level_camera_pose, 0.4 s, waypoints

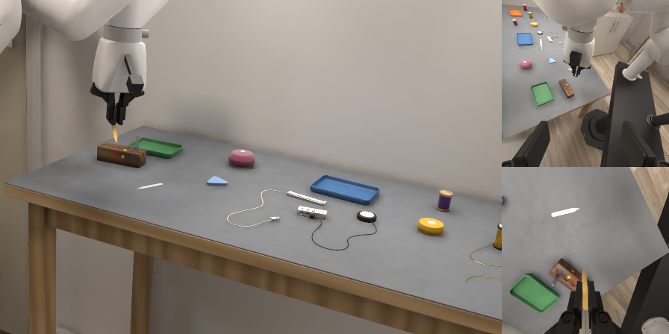R -240 396 1401, -4 100 -2, -87 -5 -48, 7. L -403 225 1590, 39 63 -67, -75 -21 -63, 89. Camera 522, 3 33 94, 100 -10 0
R440599600496600498413495452007 L399556648539563433425479437089

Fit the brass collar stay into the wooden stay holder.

R440600603491598517403494478008
